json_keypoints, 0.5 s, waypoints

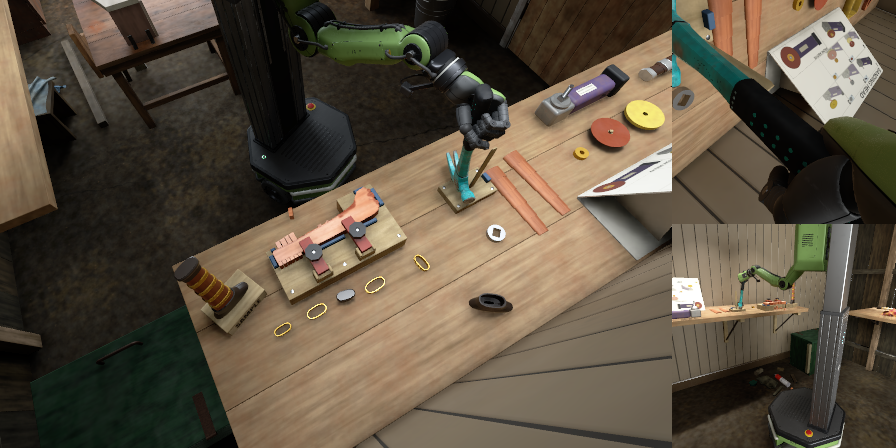R 765 -314 1077, 66 -72 -23, 66 70 -28, 0, tips 34 63 102, 20 38 72, 5 38 71, -10 35 68. Base. Camera 772 -811 1623, -25 35 -90, 82 57 -1
{"arm": {"points": [686.4, -228.4, 1105.4, 758.6, -321.4, 1080.1, 771.8, -307.5, 1074.4], "thumb": [34.2, 62.7, 101.8], "index": [20.0, 38.1, 72.3], "middle": [5.2, 37.8, 70.9], "ring": [-10.4, 35.2, 67.9]}, "base": [0.0, 0.0, 0.000]}

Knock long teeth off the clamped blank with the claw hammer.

{"arm": {"points": [659.8, -281.1, 1145.4, 711.3, -382.4, 1105.7, 726.1, -370.5, 1099.3], "thumb": [33.7, 67.6, 101.1], "index": [21.1, 43.1, 55.3], "middle": [6.2, 42.8, 55.9], "ring": [-8.0, 42.1, 47.9]}, "base": [0.0, 0.0, 0.001]}
